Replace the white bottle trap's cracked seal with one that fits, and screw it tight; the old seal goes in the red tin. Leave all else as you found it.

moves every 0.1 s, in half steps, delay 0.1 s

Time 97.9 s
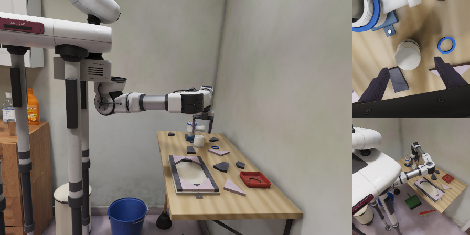C513 R543589554500600500600500501083e516532468

R492548509500518500500
R495554506500518500500
R499558502500514500500
R498556501500510500500
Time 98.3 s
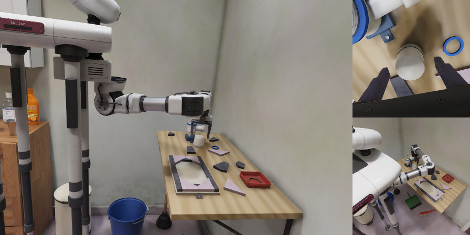C513 R542597555500600500599500490083e517536469

R498546501e502532499
R498534501e503528497
R500520500e500512500
hold
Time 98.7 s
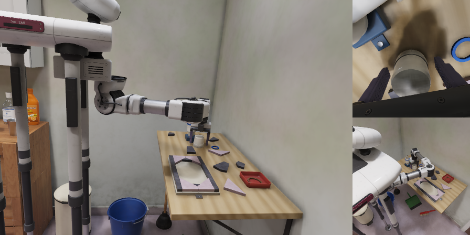C513 R542607555500600500599500485083e517542469

hold
R500496500500500500460
R500500500500500500460
R500500500500500500460
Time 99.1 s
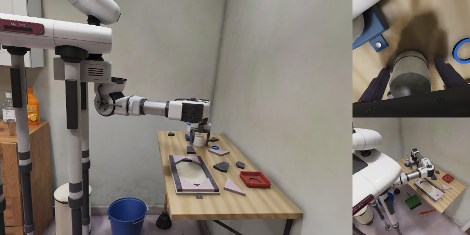C513 R542608555500600500599500485083e517542469

hold
R500500500500500500460
R500500500500500500460
R500500500500500500490
